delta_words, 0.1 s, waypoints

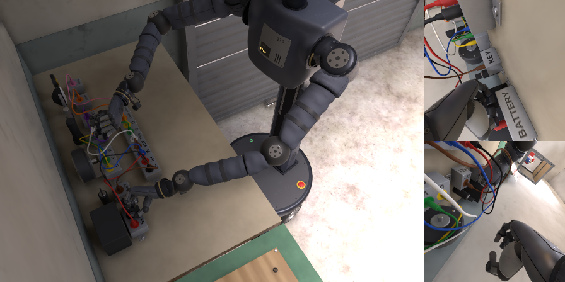R -399 992 736, -90 12 -42, 43 0 -90, 11, tips 17 28 106, 18 65 108, 6 43 74, -10 40 66, -21 39 60. L -281 1162 507, -53 37 -76, 82 1 -57, 0, tips 14 -36 105, 19 -56 108, 7 -45 63, -10 -43 56, -22 -42 51. Base. Camera 1214, 0 82 57, 100 0 0

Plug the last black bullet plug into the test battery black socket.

R down 1 tipright 1 close 1t500500500i500500500m500500500r500500499l500500500 L right 2 down 16 near 4 tipright 1 open 1t509471477i508530475m500500500r500500500l500500501 B500500500
